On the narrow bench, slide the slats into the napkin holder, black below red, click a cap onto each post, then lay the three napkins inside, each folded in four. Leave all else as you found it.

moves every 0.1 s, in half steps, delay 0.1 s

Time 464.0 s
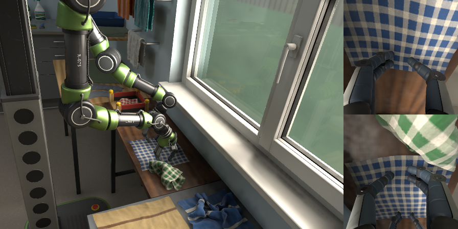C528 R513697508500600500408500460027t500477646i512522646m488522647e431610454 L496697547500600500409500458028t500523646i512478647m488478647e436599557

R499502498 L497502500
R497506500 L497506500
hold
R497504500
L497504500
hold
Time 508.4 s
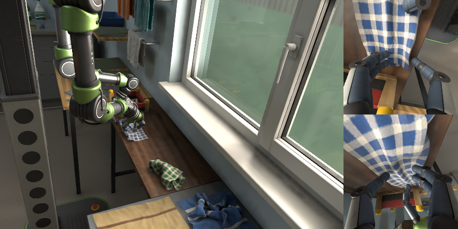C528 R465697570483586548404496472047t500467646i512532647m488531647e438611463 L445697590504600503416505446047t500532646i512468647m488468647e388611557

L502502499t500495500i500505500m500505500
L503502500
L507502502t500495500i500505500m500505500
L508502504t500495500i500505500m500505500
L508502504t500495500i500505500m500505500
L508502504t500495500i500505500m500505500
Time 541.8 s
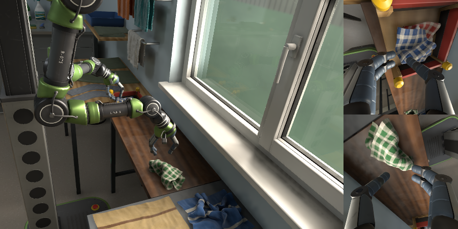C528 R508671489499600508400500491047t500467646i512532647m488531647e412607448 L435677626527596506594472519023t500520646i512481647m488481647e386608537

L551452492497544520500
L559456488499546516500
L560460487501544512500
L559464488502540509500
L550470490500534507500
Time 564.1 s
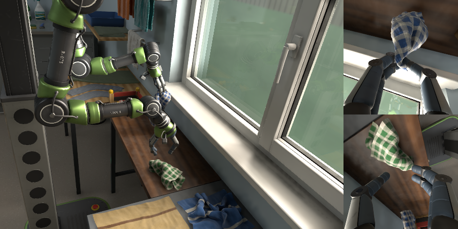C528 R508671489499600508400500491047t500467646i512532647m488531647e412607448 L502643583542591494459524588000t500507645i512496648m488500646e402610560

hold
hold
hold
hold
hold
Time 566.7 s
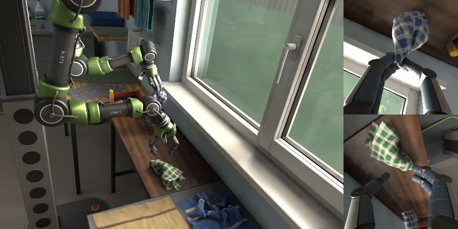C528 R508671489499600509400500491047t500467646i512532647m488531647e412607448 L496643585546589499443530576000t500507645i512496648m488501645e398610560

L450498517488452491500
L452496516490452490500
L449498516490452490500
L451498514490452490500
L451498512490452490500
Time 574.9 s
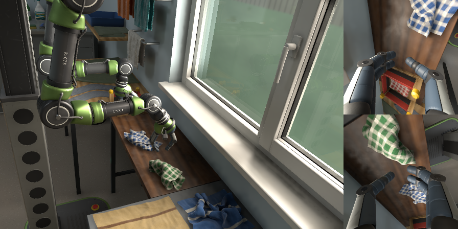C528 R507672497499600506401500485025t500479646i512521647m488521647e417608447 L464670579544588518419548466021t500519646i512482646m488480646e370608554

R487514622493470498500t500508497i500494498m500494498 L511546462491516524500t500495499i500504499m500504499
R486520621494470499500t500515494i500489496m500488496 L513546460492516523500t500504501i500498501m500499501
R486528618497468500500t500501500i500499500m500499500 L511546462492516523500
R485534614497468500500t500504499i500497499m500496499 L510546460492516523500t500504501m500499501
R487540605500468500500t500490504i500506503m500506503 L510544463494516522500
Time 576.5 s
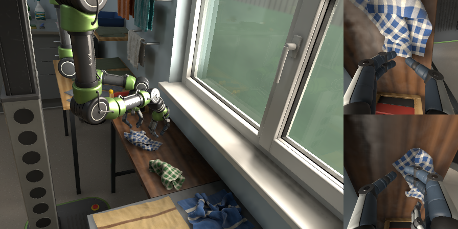C528 R503684541499600500416500446017t500482646i512516646m488517647e440611462 L468688565518598504403518482019t500519645i512483646m488482647e392611559

R499514498 L487504500500492503500
R499528498 L478510501500484503500
R499536498 L471514502500480503500
R499542498499500498500 L472520503498480507500
R500544500 L478524501497482510500
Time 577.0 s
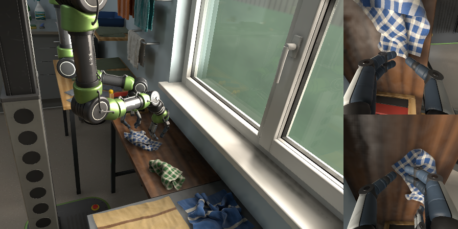C528 R503688541500600500416500446017t500482646i512516646m488517647e440611463 L465690565516599504405516474019t500519645i512483646m488482647e390611559

R500542500 L487528500496488511500
R499540498 L493528500497492512500
R499532498 L497526500496496511500
R499524498 L499520498
R499514498 L499512498498498504500
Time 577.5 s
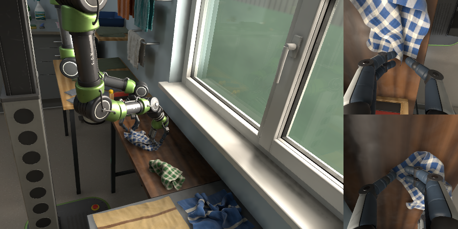C528 R503696541500600500416500446017t500482646i512516646m488517647e441611465 L463695565508600503406508467019t500519645i512483646m488482647e393611559

hold
R497502500
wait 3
R499502498
R499506498
R499506498
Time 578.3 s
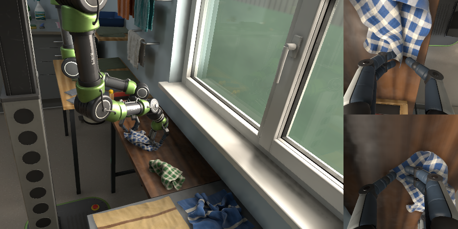C528 R503698541500600500416500446017t500482646i512516646m488517647e442610466 L463697565507600502406507466019t500519645i512483646m488482647e395611560

R499506498
hold
hold
Rt500499500
Rt500504500i500497500m500496500
Rt500505500i500496500
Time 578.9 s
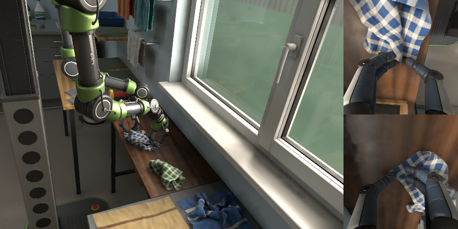C528 R503698541500600500416500446017t500483645i512517646m488517646e442610466 L463697565507600502406507466019t500519645i512483646m488482647e395611560

R499504498m500496500
Rt500505500i500496500m500496500
Rt500505500i500496500m500496500
Rt500505500m500496500
Rt500505500i500496500m500496500
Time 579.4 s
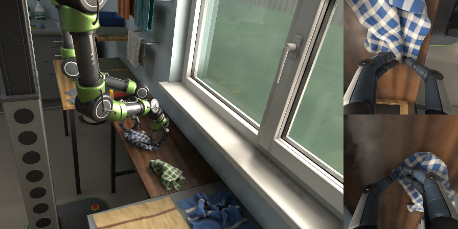C528 R503698542500600500416500446006t500488645i512512646m488511646e442610466 L463697565507600502406507466019t500519645i512483646m488482647e395611560

Rt500505500i500496500m500496500
Rt500505500i500496500m500496500
Rt500505500i500496500m500496500
R495506496t500505500i500496500m500496500
Ri500495500m500495500
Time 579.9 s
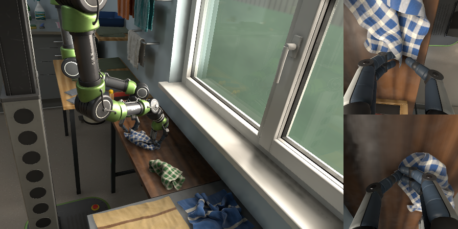C528 R503698542501600500416501446000t500495646i512507647m488506647e442610466 L463697565507600502406507466019t500519645i512483646m488482647e395611560

R494506495i500494500m500494500
Rt500502499i500494499
R496506495t500515493i500490495m500490495
Rt500527484i500481489m500481489
R498504497t500535476i500474484m500474484
Rt500531478i500476486m500476485
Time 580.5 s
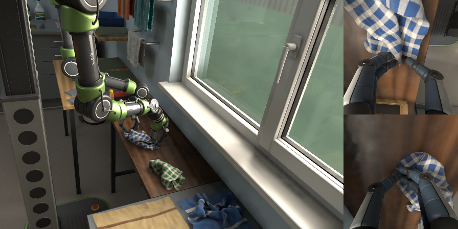C528 R503698541500600500416500446000t500498646i512503646m488503647e442610466 L463697565507600502406507466019t500519645i512483646m488482647e395611560

R498502497t500529479
R498504497
Rt500521484i500483489m500482489
R499502498t500517487i500486491m500486491
hold
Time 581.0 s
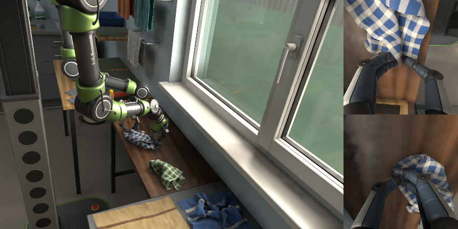C528 R503698541500600500416500446000t500509639i512494642m488494642e442610466 L463697565507600502406507466019t500519645i512483646m488482647e395611560

Rm500486492
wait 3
Lt500495500i500505500m500505500
hold
Lt500495500i500505500m500505500
Lt500495500i500505500m500505500
Lt500495500i500505500m500505500
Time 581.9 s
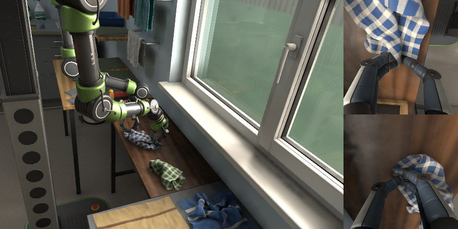C528 R503699541500600500416500446000t500509639i512494642m488494642e442610466 L463697565507600502406507466011t500514645i512487647m488487647e395611560

Lt500495500i500505500m500505500
Lt500495500i500505500m500505500
Lt500495500i500505500m500505500
Lt500495500i500505500m500505500
Lt500494499i500506499m500506499
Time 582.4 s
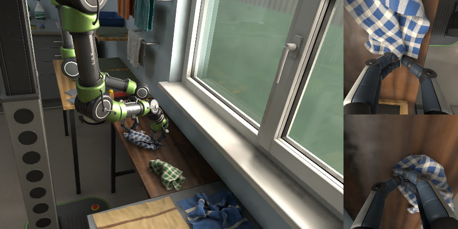C528 R503699541500600500416500446000t500509639i512494642m488494642e442610466 L463697565507600502406507466000t500508646i512492647m488493647e395611560

Lt500496498i500504498m500503498
Lt500483491i500514493m500513493
Lt500472483i500523488m500522488
Lt500467478i500528484m500527485
hold
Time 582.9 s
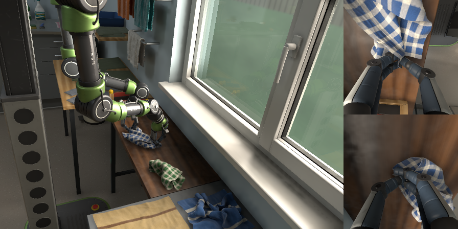C528 R503699541500600500416500446000t500509639i512494642m488494642e442610466 L463697565507600502406507466000t500504645i512495647m488495646e395611560

Lt500471480
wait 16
R500494500t500512491i500491494m500490494
R500486500t500494500i500506500m500506500
R500478500t500479505i500522504m500522504
R500470500t500474506 Li500524486
R501468502i500522505m500522505
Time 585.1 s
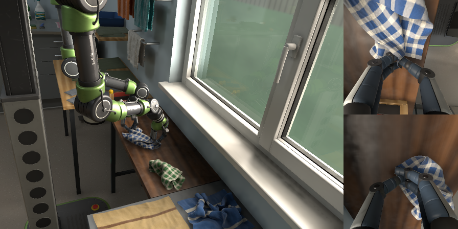C528 R503697541500600500416500446000t500506639i512497641m488497641e442610465 L463697565507600502406507466000t500503644i512496646m488496646e395611560

R500468500t500474508i500524507m500524507
R500474500t500473508
R500480500
R498488501
hold
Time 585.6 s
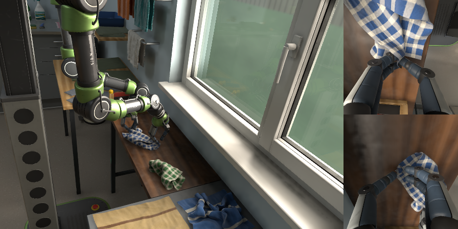C528 R503692541500600500416500446021t500480645i512519646m488519646e441611464 L463697565507600502406507466000t500503644i512496646m488496646e395611560

hold
R499498498
hold
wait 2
R496504498
R493508498
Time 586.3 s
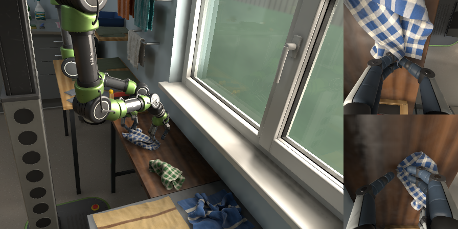C528 R503691541500600500416500446027t500477645i512521647m488521647e441611464 L463697565507600502406507466000t500503644i512496646m488496646e395611560

R489516496
R489520496
R489524496
R492524496
R493522498
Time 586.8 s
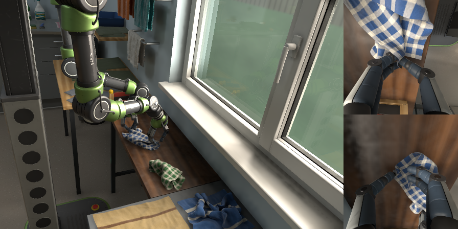C528 R502695541500600500416500446027t500477645i512521647m488521647e441611464 L463697565507600502406507466000t500503644i512496646m488496646e395611560

R496516498
R497510500
hold
hold
R499500498
hold
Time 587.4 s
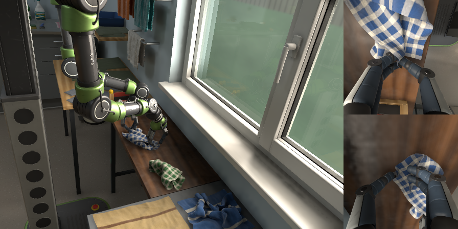C528 R501697541500600500416500446027t500477645i512522647m488521647e441611465 L463697565507600502406507466000t500503644i512496646m488496646e395611560

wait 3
R499504498
R499506498
R499506498
hold
Rm500501500
hold
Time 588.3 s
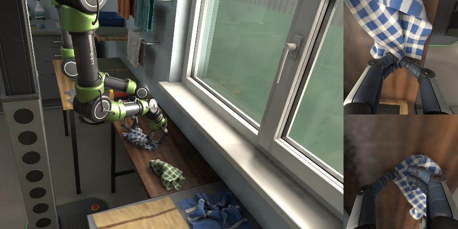C528 R501698541500600500416500446027t500477645i512521646m488521646e441611465 L463697565507600502406507466000t500503644i512496646m488496646e395611560

hold
Rt500504500i500496500m500496500
hold
Rt500504500
R497504500t500504500i500496500m500496500
Rt500504500i500496500m500496500
Rt500504500
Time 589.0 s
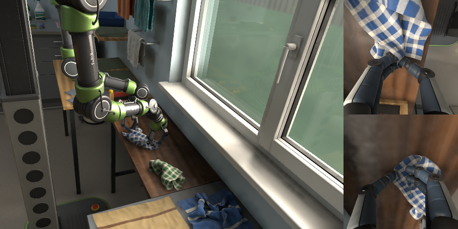C528 R501698541500600500416500446019t500481645i512518646m488518646e441611465 L463697565507600502406507466000t500503644i512496646m488496646e395611560

Rt500504500i500496500m500496500
Rt500505500m500496500
Ri500496500
Rt500505500i500496500m500496500
Rt500505500m500496500
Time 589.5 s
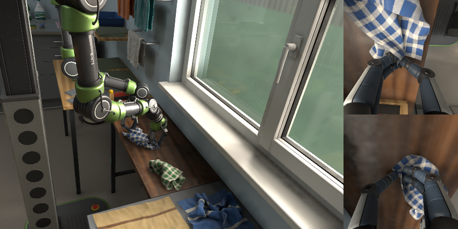C528 R501698541500600500416500446009t500486645i512513646m488513646e441611465 L463697565507600502406507466000t500503644i512496646m488496646e395611560

R498506497t500505500i500496500m500496500
Rt500505500i500496500m500496500
R498504497t500505500i500496500m500496500
Rt500505500i500496500m500495500
Rt500506500i500495500m500495500
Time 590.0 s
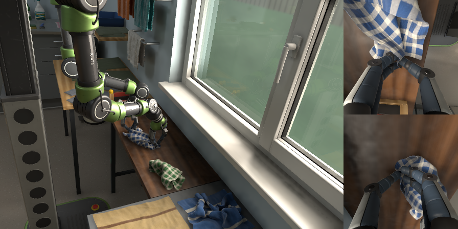C528 R501698541500600500416500446000t500492646i512508646m488509647e441611465 L463697565507600502406507466000t500503644i512496646m488496646e395611560

Rt500506499i500495500m500494499
Rt500506499i500495500m500499499
R496506495500500500500t500508496i500496498m500494497
Rt500520489i500487493m500484493
Rt500529481i500479487m500475487
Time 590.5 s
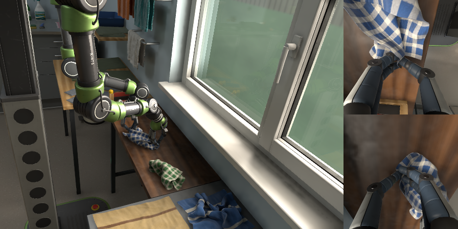C528 R501697541500600500416501446000t500494647i512504647m488509647e441611465 L463697565507600502406507466000t500503644i512496646m488496646e395611560

Rt500531478i500477486m500472485
hold
hold
Ri500481488
Rt500528480
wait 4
R498490497 L498486501504500495500
R496474495498502501500 L498470504505502486500
R495452496500506500500 L498446507509502476500
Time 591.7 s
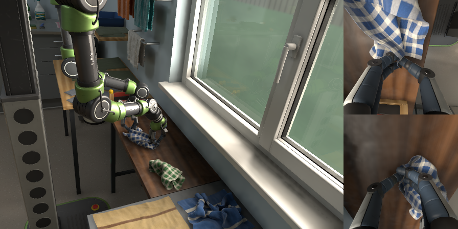C528 R501698541500600500416500446000t500498644i512500644m488508647e441611465 L463696565507600502406507466000t500503644i512496646m488496646e395611560

R492430499500508500500 L497428510512502466500
R490418500500510500500 L497414512514500462500
R488412501500512500500 L498410517514500459500
R486412505498516501500 L500408523514498462500
R483412510498522501500 L503410530512498463500
